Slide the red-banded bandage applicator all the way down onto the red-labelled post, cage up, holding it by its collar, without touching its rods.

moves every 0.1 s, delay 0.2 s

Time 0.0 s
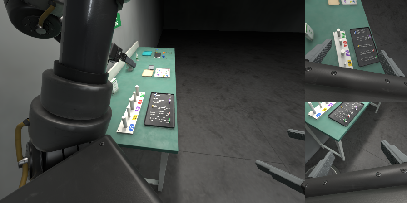C540 R571569287475561575582472549110e637529198 L467552374539567563586498449110e488475313

hold
L506505501497498498500e503501500
L515512502493495494500e507502499
L527522503488490489500e510504499
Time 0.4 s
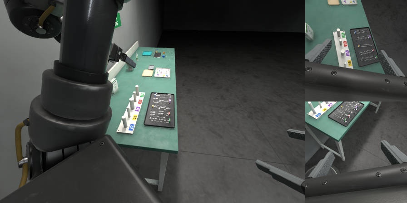C540 R571569287475561575582472549110e637529198 L468553375539567563587496450110e489475313

L537530504483486485500e512505500
L542535505479484484500e512506503
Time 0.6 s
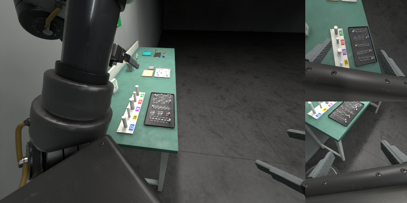C540 R571569287475561575582472549110e637529198 L473557375540569560589486456110e491476313

L542537505477482483460e516512510
L540537505477481484460e521518516
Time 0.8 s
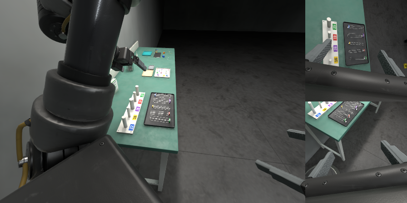C540 R571569287475561575582472549110e637529198 L481564376542573554590470470110e493477314

L538537505476480485460e519519517
L536536504476480486460e519520518
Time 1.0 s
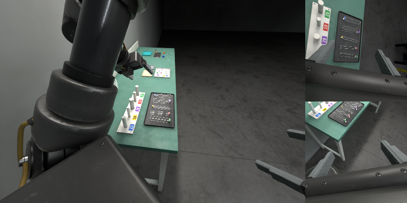C540 R571569287475561575582472549110e637529198 L490572377544576548589456488081e497480317

L534536503475479487466e520524520
L531535503475478488500e521526520
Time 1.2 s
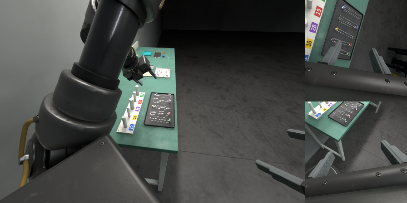C540 R571569287475561575582472549110e637529198 L497579378545579541584447509053e501484321

L528534503476478489500
L526533502476478491500
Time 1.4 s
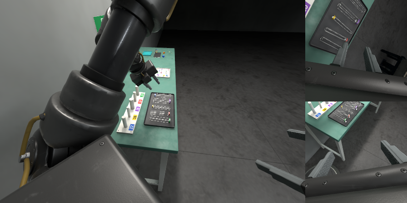C540 R571569287475561575582472549110e637529198 L504586379546582534577444531033e505490325

L524532501475478492500
L522532500474477493500
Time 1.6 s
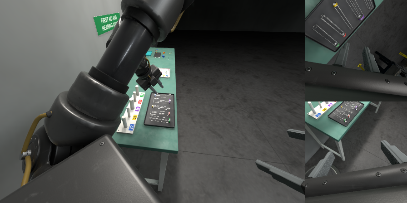C540 R571569287475561575582472549110e637529198 L509593379547584527567446552033e509495329

L519532500475476494500
L516531500475476495500
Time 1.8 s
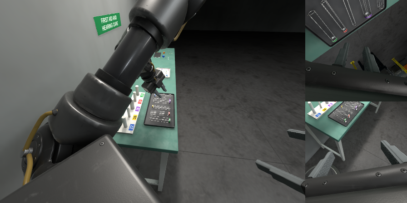C540 R571569287475561575582472549110e637529198 L515602380548586517550457575033e511500333

L514529500475477497500
L512530500475477498500
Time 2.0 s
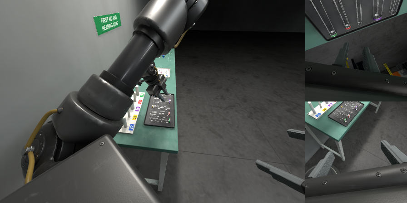C540 R571569287475561575582472549110e637529198 L518607380548587512539467586033e512505337

L510531499476477499500
L508531499482482500500
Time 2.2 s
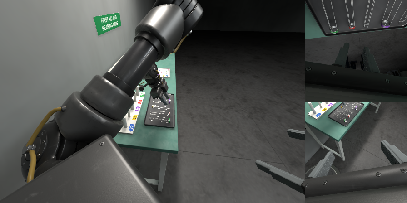C540 R571569287475561575582472549110e637529198 L520613380548587504524483596033e512510341

L505528500490491500500
L502520500497497500500
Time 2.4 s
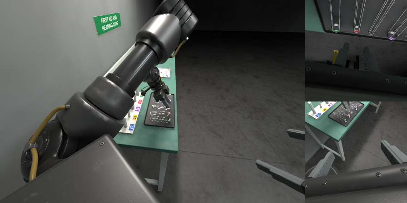C540 R571569287475561575582472549110e637529198 L522619379548587498510497599033e511515345

hold
hold
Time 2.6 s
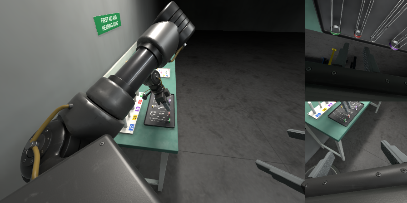C540 R571569287475561575582472550110e637529198 L523624380548587496508500600033e511519347

L500499499500500500500
hold
